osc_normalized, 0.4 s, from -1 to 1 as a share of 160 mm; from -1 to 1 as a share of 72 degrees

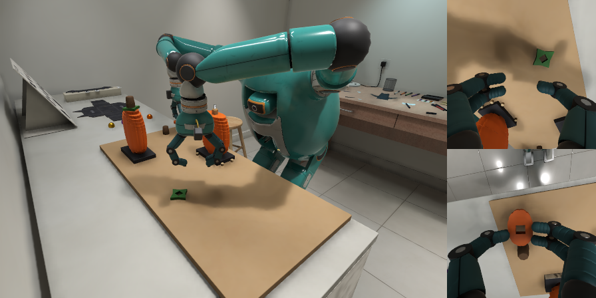R 376 -228 857, 0 1 -100, 11 99 1, 32, tips 0 -26 130, 12 23 131, -12 22 131. L 555 166 890, -1 -1 -100, 86 -51 0, 46, tips 0 32 130, 12 -31 130, -12 -31 131. Base. Camera 853 632 1206, -57 -69 -44, -77 63 1

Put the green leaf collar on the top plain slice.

[0.035, 0.406, 0.413, 0.000, 0.000, -0.332, 0.73, 0.000, 0.006, -0.002, 0.000, -0.008, -0.003, 0.000, 0.000, 0.000, 0.284, -0.020, -0.229, 0.005, 0.000, -0.074, 0.27, 0.000, 0.000, 0.000, 0.000, 0.000, 0.000, 0.000, 0.000, 0.000, 0.000, 0.000, 0.000]
